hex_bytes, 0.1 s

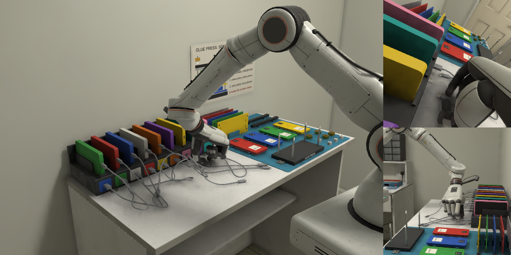R 47 571 1208, -6 99 15, 83 -3 56, 0, tips 24 50 154, 26 81 155, 9 63 95, -14 59 85, -31 57 77. Base. Camera 572, -1 34 94, 100 2 0

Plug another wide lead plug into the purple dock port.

8127FF7DD7FD8097FFFFF800800800800800800800800800800800800800800800800800800
